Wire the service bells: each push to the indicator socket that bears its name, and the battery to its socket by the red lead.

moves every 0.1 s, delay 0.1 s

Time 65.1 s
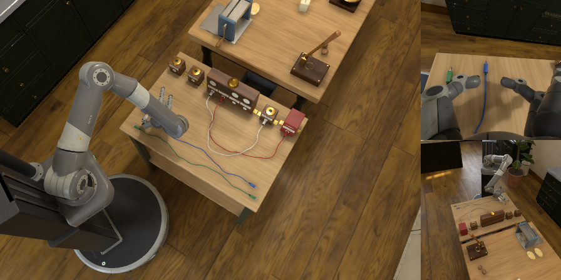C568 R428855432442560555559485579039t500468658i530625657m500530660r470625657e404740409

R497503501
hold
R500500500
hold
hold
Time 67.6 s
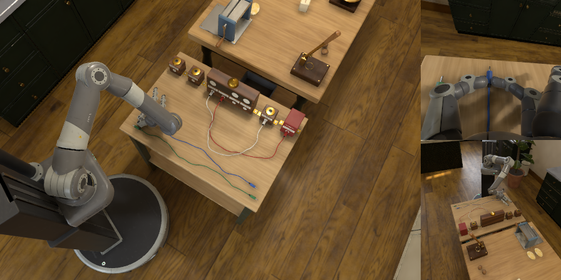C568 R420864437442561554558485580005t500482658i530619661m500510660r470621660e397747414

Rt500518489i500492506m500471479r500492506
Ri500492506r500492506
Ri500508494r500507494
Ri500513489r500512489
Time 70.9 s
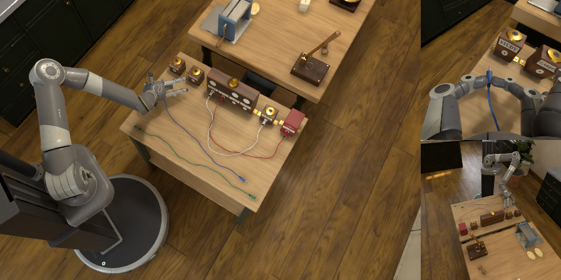C568 R445852474523562575597486482005t500482658i530626655m500510661r470625657e354746413

R511508521500519499500
R509508518499518499500e485510499
R507507515499517499500e481515499
R505506511500513499500e484516500
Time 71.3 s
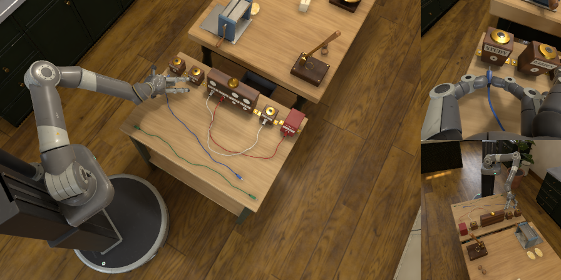C568 R450855481540562568590485460005t500482658i530626655m500510661r470625657e350748413

R502505507500508499500e488514500
R502503503499505499500e492512500
hold
R500501501500500500500
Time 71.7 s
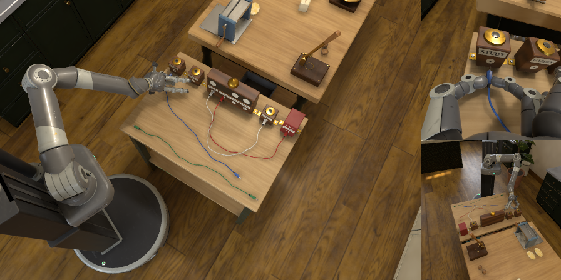C568 R451857485550562561584484447005t500482658i530626655m500510661r470625657e345754413

hold
hold
hold
R501499501e497505500
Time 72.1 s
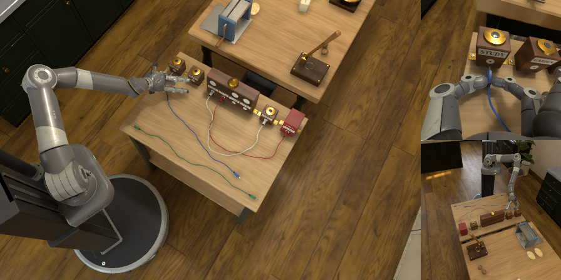C568 R451858485550562561584484447005t500482658i530626655m500510661r470625657e345754413

R503499503e498507501
R503499504e499506501
R504500504e499506501
R504500506
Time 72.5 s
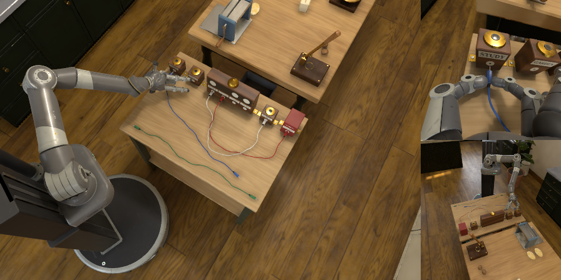C568 R453857486550562561584484447005t500482658i530626655m500510661r470625657e344757414

R504500507
R504500506
R504499507
R505498508
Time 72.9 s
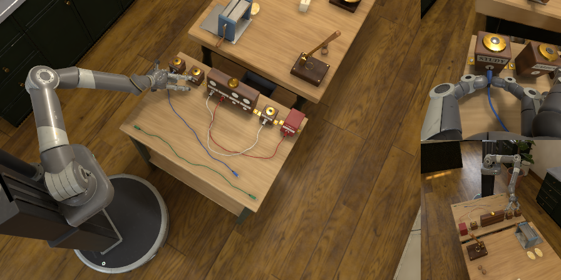C568 R454857489550562561584484447005t500482658i530626655m500510661r470625657e346757414

R506498508
R506498510
R506498510501501500500
R504500507500503500500
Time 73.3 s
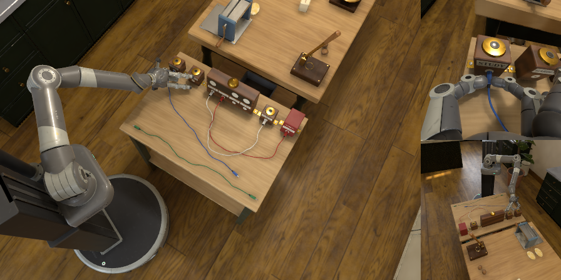C568 R455857491550562561584484448005t500482658i530626655m500510660r470625657e348757415

R503499506500505500500e498503500
R503499506501504500500e497505500
hold
R504499506
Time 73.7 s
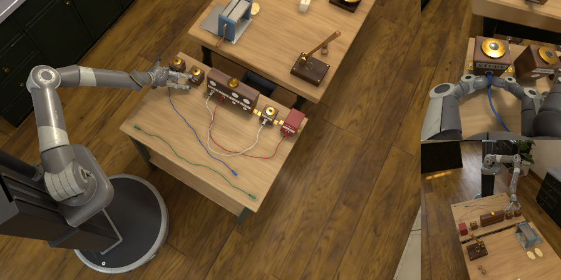C568 R455857491553562558581484444005t500482658i530626655m500510661r470625657e347757414

hold
Rt500514492m500477485r500501499
R503499504t500505498m500491496
R502499503t500499500m500501500r500501500e497505500
R501499501t500498500m500502500e495508500
R499499498t500496500m500504500e494505499
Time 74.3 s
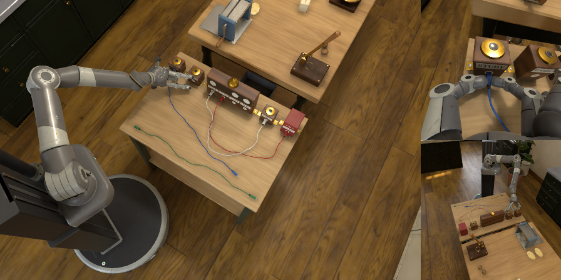C568 R456857491553562558581484443005t500481659i530626655m500510661r470624657e346758414

R498495495500499500500t500495500m500505500e494500498
R496491493500497500500t500489500i500500501m500514500e493497497
R493488484500492500500t500487499m500517499e492495496
R490486476500486500500t500492500i500499501e490494495
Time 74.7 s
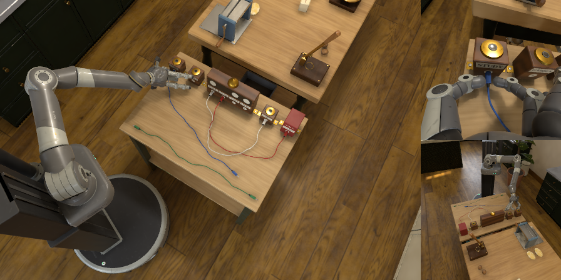C568 R455855489551562559582484445016t500476658i530626655m500516661r470625657e343759414

R489488470500483500500t500496500e494498497
R489491467500482500500i500499501m500503500
R489493466501481501500
R489495465501480501500e518494506
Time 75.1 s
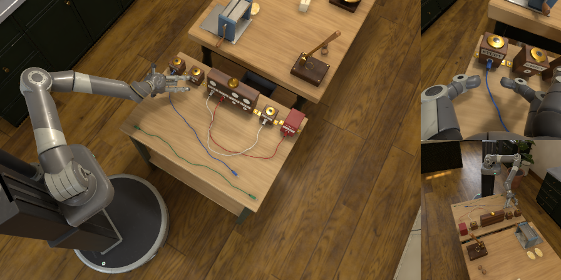C568 R448849476534562571594484469038t500468658i530625656m500530660r470625657e341758412

R490496465500480501500e523492507
R490497465500481501500
R489499466501481501500
R489500466501480501500
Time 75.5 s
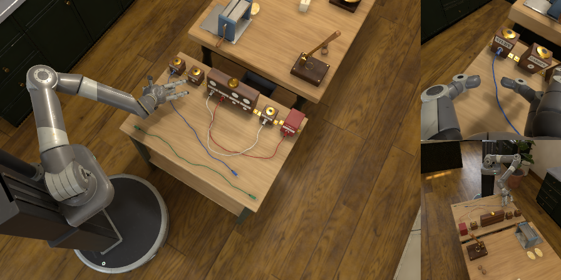C568 R444848462516562577598484493039t500468658i530625657m500530660r470625657e347756414

R490501465500480502500
R490501465500480502500
R489501466500480501500
R489502466500480501500
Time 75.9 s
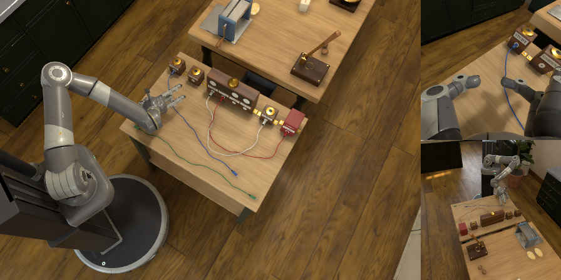C568 R438848447493561579596484521039t500468658i530625657m500530660r470625657e362755417

R489502466500480502500
R490503467500480502500
R489503467500480501500e547483492
R488503467500480501500e543485490
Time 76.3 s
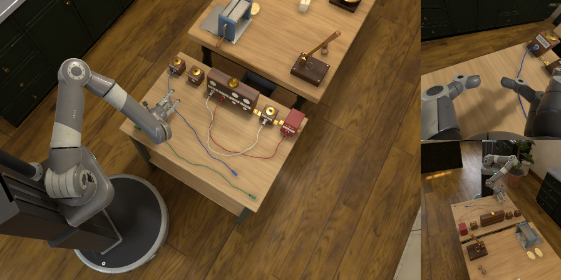C568 R432849432471561574587484548039t500468658i530625657m500530660r470625657e382747416

R488505467500480501500e540488489
R488506468500480501500e534493490
R488508471499480501500
R488509475499481501500
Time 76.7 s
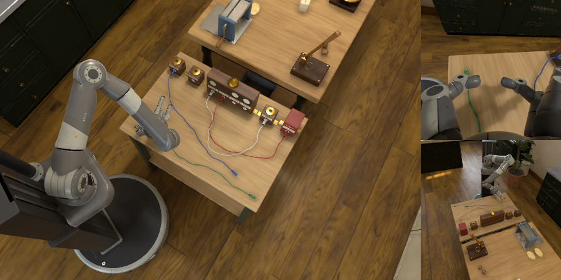C568 R426851416449560561567484573039t500468658i530625657m500530660r470625657e400742411

R490509482500486501500
R493508489500491501500
R495506495499495500500
R497503499
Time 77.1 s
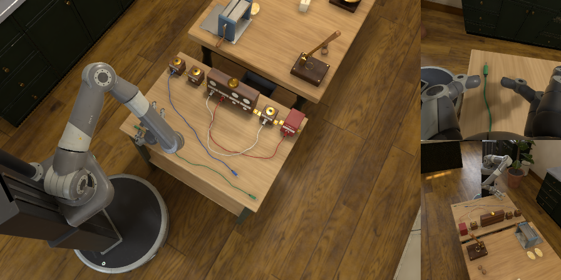C568 R421855409438560550553485584039t500468658i530625657m500530660r470625657e405742410

hold
hold
hold
hold
R497502502t500507499m500495500
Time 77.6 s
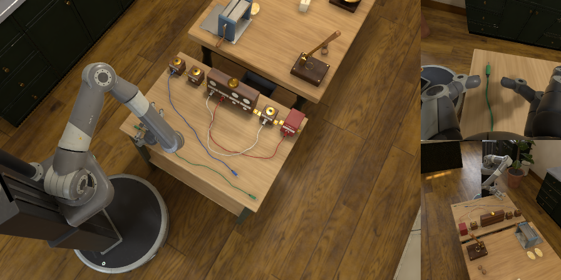C568 R421855409438560549552485584039t500468658i530625657m500530660r470625657e405743410

R493504504
R488509507t500506500e490508506
R485513508m500495500e487512508
R486516508m500495500e488516508
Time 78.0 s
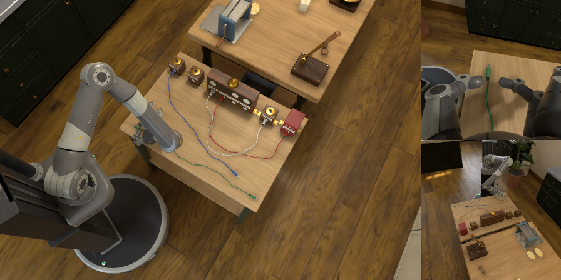C568 R417858412437560549552485584028t500474658i530625657m500525660r470625657e400746412

R490517505500500500500t500502500m500495500
R495512503t500503499m500495500
R499506501t500504499m500495500
R500503500501500500500t500504500m500495500
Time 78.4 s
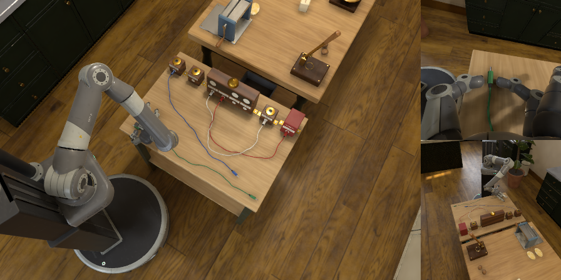C568 R413864414437560549552486584020t500476658i530625657m500519660r470625657e399750414

Rt500504500m500495500
Rt500504500m500495500
Rt500504500m500495500
Rt500504500m500495500
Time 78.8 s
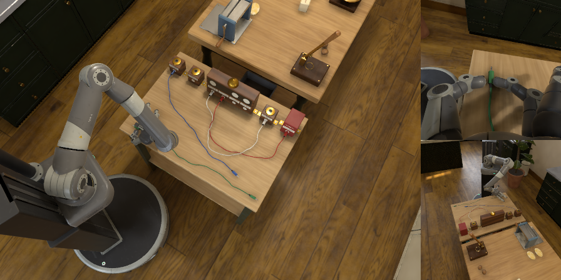C568 R413864413437560549552486584013t500478658i530625657m500514660r470625657e399750414

Rt500505500m500501500
hold
Rt500505500
Rt500502499i500499501m500495498r500499501
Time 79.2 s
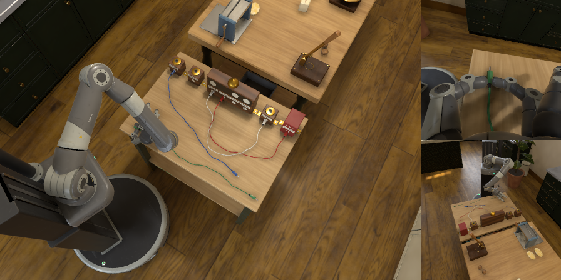C568 R413864413437560549552486584007t500482658i530625657m500513660r470625657e399750414

Rt500508495i500496503m500484491r500494505
Rt500514491i500493506m500475484r500493506
Rt500516490i500493506m500473482r500493506
Rt500517489i500492506r500492506
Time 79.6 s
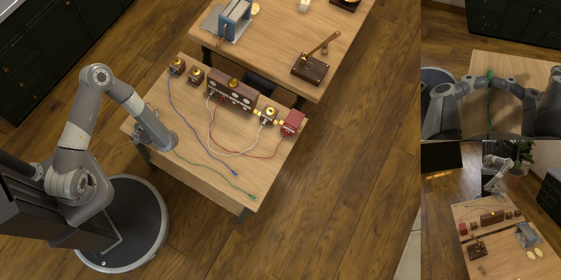C568 R413864413437560549552485584005t500483658i530620661m500511660r470622659e399750414

Rt500518489i500492506m500473481r500492506
Ri500492506r500492506
Ri500492505r500492506
Rt500518488i500512490r500509492
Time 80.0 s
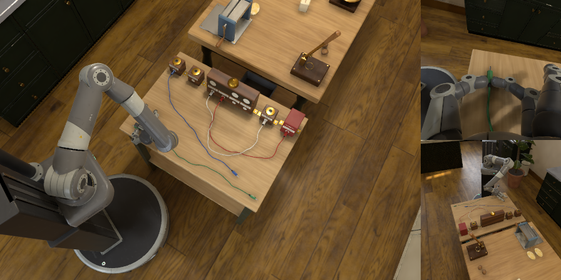C568 R413864414438560550552484584005t500483658i530612667m500511660r470619662e399750414

Ri500512491r500514487
Ri500515489
Ri500508493r500507493
Rr500498502
